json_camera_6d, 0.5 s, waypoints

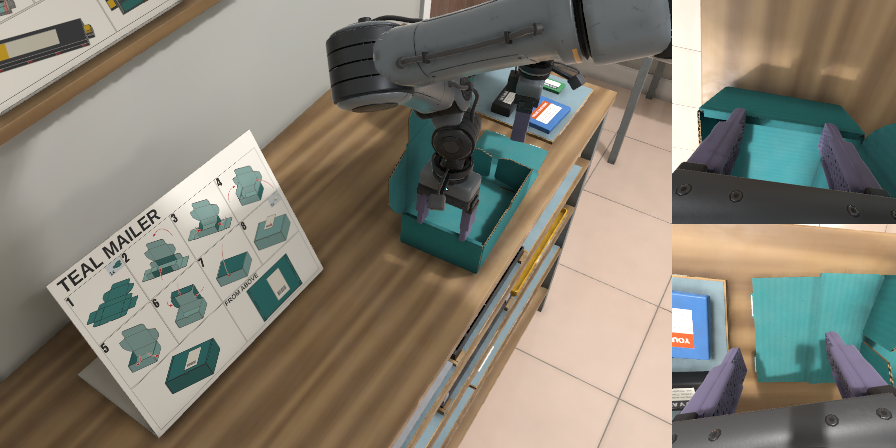R 394 -211 1517, -3 75 66, -33 62 -71, 80. L 196 -2 1294, 1 69 72, -85 -38 38, 74. Base. Camera 1872, -1 -69 -72
{"right": {"position": [0.394, -0.211, 1.517], "rotation": [0.943, 0.238, -0.233, -0.332, 0.616, -0.714], "gripper": 0.080}, "left": {"position": [0.196, -0.002, 1.294], "rotation": [-0.532, 0.616, -0.581, -0.846, -0.377, 0.376], "gripper": 0.074}, "base": [0.000, 0.000, 0.000]}

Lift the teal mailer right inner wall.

{"right": {"position": [0.393, -0.196, 1.535], "rotation": [0.942, 0.237, -0.238, -0.335, 0.622, -0.708], "gripper": 0.080}, "left": {"position": [0.195, 0.003, 1.298], "rotation": [-0.530, 0.616, -0.583, -0.848, -0.374, 0.376], "gripper": 0.074}, "base": [0.000, 0.000, 0.000]}
